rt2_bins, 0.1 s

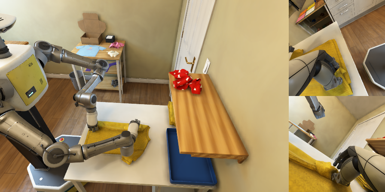R 712 -9 817, 12 63 -76, 13 75 64, 22, tips 16 33 134, 26 71 135, 7 71 135, -11 73 133. L 417 -16 809, -10 33 -94, -25 90 35, 20, tips 16 -33 134, 26 -69 136, 7 -69 135, -11 -70 132. Base. Camera 783 -682 1697, -1 76 -65, 100 5 4

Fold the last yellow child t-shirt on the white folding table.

0 128 126 129 128 128 128 170 128 130 128 128 128 128 128 127 128 128 128 127 128 126 128 128 128 128 171 129 127 128 128 130 128 128 128 128 128 127 128 128 128 128
